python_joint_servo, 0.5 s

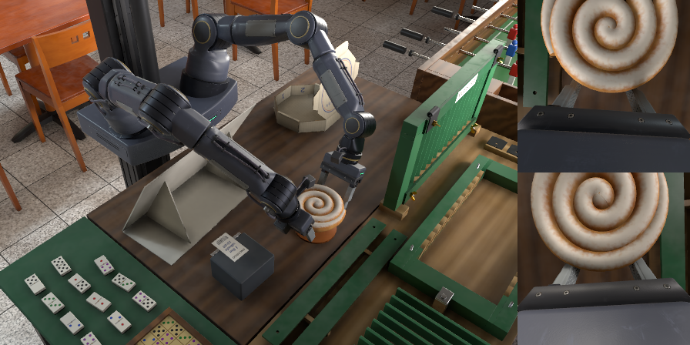R joints 5 71 10 54 -6 56 -88, 641 -88 64, 0 42 -91, 100 0 0, 74. L joints 3 72 13 52 -9 56 -85, 643 62 65, 0 -43 -90, -100 0 0, 74. Torso joints 576. Base. Camera 1117 -797 1046, -48 56 -68, 76 65 0
right.servo_j([0.080, 1.235, 0.178, 0.934, -0.098, 0.979, -1.537])
right.gripper.move(0.074)
left.servo_j([0.061, 1.264, 0.233, 0.913, -0.159, 0.974, -1.475])
left.gripper.move(0.074)
torso.move(0.576)
base.move(0.000, 0.000, 0.000)

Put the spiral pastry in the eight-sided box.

right.servo_j([0.060, 1.169, 0.183, 0.947, -0.095, 1.032, -1.509])
left.servo_j([0.043, 1.194, 0.239, 0.933, -0.154, 1.025, -1.450])
